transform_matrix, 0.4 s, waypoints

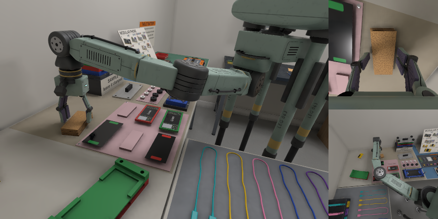R 843 -160 30, 0 0 -100, 87 -50 0, 70. Base. Camera 867 466 381, -45 -76 -46, -88 47 9
matrix: 0.501 0.866 0.002 0.843 0.866 -0.501 -0.003 -0.160 -0.002 0.003 -1.000 0.030; gripper: 0.070
base: 0.000 0.000 0.000

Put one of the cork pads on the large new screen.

matrix: 0.504 0.864 0.003 0.843 0.864 -0.504 0.004 -0.161 0.005 0.001 -1.000 0.031; gripper: 0.053
